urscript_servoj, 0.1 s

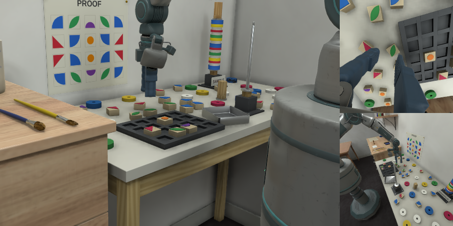R joints 17 56 80 0 45 -69, 654 -191 80, 0 0 -100, -78 62 0, 42. Torso joints 229. Base. Camera -76 704 348, 56 -78 -28, -80 -60 4
servoj([0.2972, 0.9746, 1.3882, -0.0014, 0.7770, -1.1978])
rq_move(136)
set_torso([0.229])
set_base([0.000, 0.000, 0.0000])

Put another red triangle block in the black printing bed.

servoj([0.3052, 1.0561, 1.2175, 0.0034, 0.8637, -1.0436])
